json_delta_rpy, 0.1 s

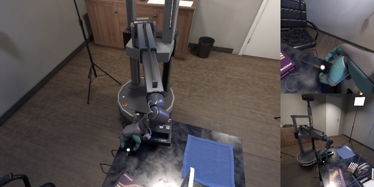R 851 186 71, 37 -1 -93, -4 -100 0, 45, tips 15 18 122, 24 78 123, 6 78 123, -9 31 78, -18 32 70. Camera 1175 375 814, -65 -24 -72, -32 95 -3

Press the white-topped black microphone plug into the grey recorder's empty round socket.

{"arm": {"position": {"x": 2.3, "y": 0.0, "z": -7.2}, "grip": 0.44, "index": {"index_x": 0.0, "index_y": -1.2, "index_z": 0.0}, "middle": {"middle_x": 0.0, "middle_y": -1.1, "middle_z": -0.5}}}
